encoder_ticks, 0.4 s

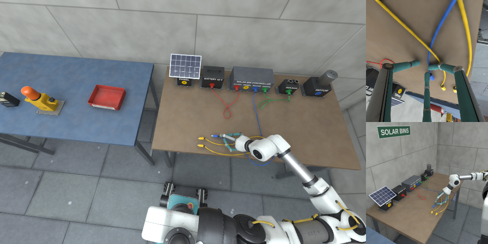R joints 49 76 -52 123 -101 53 86, 503 -179 12, 41 43 -80, -72 69 0, 26, tips 0 -29 200, 5 6 195, -18 11 200. Torso joints 265. Base. Camera 132 3 948, 42 8 -91, 18 -98 0
2610,2913,1457,3445,900,2646,3027,26,0,-29,200,5,6,195,-18,11,200,265,0,0,2048

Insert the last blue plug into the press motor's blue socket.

2609,2917,1458,3446,907,2650,3024,51,0,-24,200,45,20,201,-19,11,200,265,0,0,2048
